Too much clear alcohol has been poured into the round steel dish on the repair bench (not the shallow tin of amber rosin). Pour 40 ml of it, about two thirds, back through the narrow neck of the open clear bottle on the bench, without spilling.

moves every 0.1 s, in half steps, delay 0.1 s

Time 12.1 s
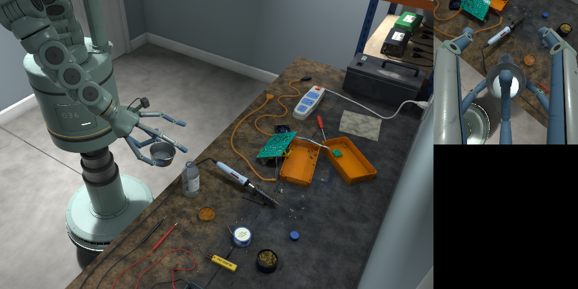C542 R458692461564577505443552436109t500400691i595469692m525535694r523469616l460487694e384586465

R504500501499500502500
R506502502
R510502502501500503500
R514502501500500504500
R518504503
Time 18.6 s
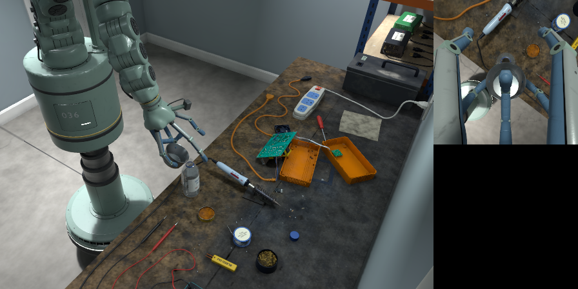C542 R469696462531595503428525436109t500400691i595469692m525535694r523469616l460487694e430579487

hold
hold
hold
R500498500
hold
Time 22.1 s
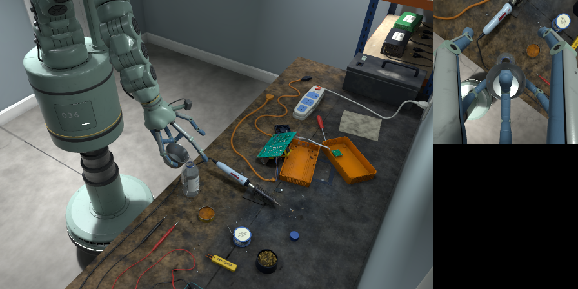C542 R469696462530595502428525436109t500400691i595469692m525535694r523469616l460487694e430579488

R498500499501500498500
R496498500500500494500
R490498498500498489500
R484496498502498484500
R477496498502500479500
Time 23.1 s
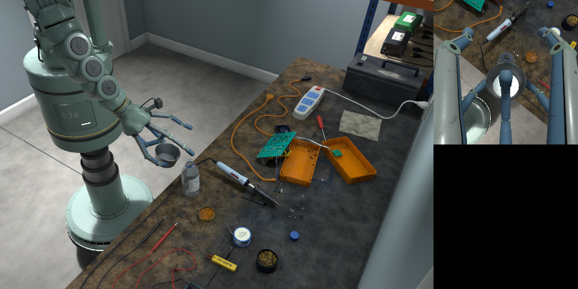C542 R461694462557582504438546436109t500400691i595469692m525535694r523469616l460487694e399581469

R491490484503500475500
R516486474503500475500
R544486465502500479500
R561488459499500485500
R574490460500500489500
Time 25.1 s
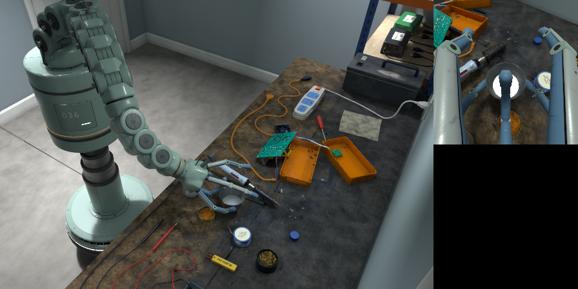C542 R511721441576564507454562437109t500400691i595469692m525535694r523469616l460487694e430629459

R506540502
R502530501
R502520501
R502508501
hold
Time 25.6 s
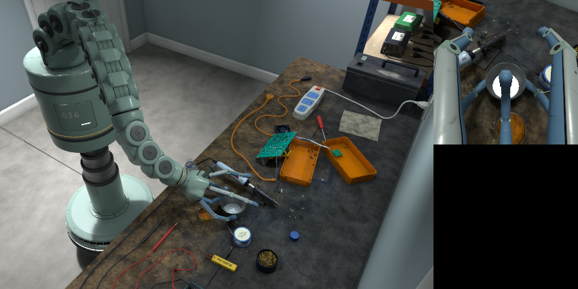C542 R512732441576564507453562437109t500400691i595469692m525535694r523469616l460487694e433639461

R500500500
hold
hold
hold
hold
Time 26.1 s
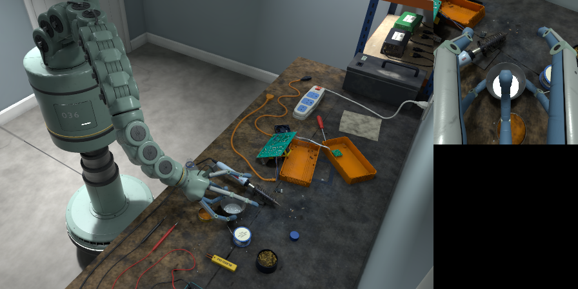C542 R512732441576564506453562437109t500400691i595469692m525535694r523469616l460487694e433640461

Rm509513500l485495500
Rm511515501l482494501
Rm511515501l482494501
Rm509512499l486495499
Rm504506497l493498497
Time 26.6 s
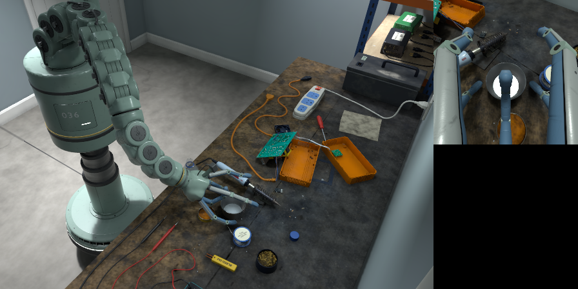C542 R512732441576564506453562437121t500400691i595469692m536549695r523469616l442481695e433640461

Rm502502497l497499497
hold
hold
hold
R500494500
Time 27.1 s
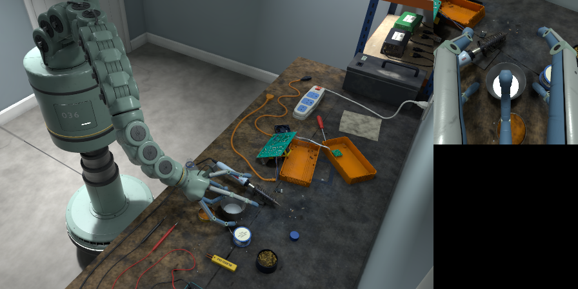C542 R512732441576564506453562437124t500400691i595469692m538553691r523469616l438480691e433640461

R500484500
R498462499
R497442501498500499500
R490424503
R486412499
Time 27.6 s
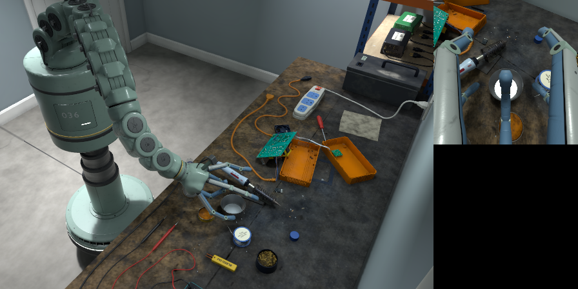C542 R512723441577564505453562437124t500400691i595469692m538553691r523469616l438480691e432632460

R473414498
R467414496
R462418498
R463428496
R471450497
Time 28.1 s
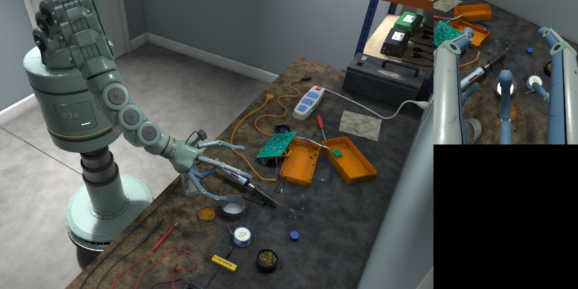C542 R504700441577563505453561436124t500400691i595469692m538553691r523469616l438480691e421610459

R483472495
R493490497
hold
R500500500
hold
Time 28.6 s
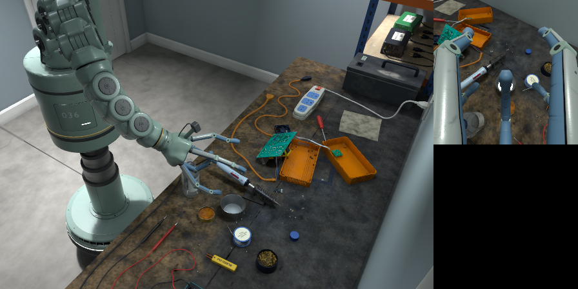C542 R501694440577564505453562437124t500400691i595469692m538553691r523469616l438480691e417603458

hold
hold
hold
hold
hold
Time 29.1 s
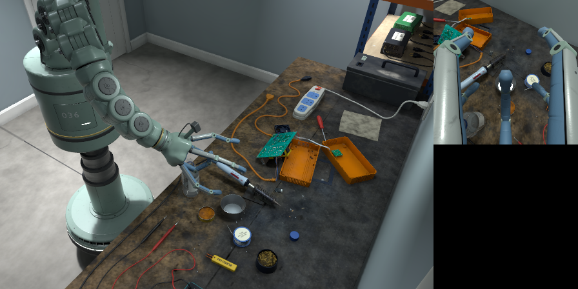C542 R501694440577564506453562437124t500400691i595469692m538553691r523469616l438480691e417603458

hold
hold
hold
hold
hold
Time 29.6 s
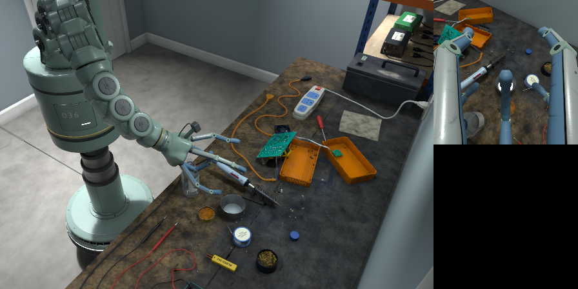C542 R501694440577564506453562437124t500400691i595469692m538553691r523469616l438480691e417603458

hold
hold
hold
hold
hold
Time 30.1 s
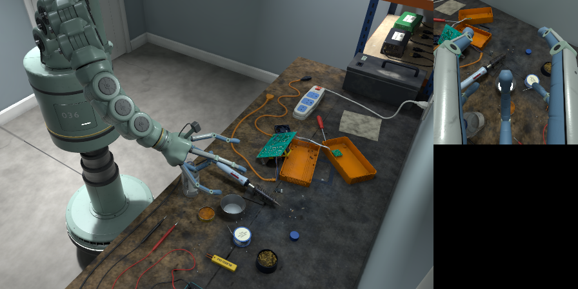C542 R501694440577564506453562437124t500400691i595469692m538553691r523469616l438480691e417603458

done
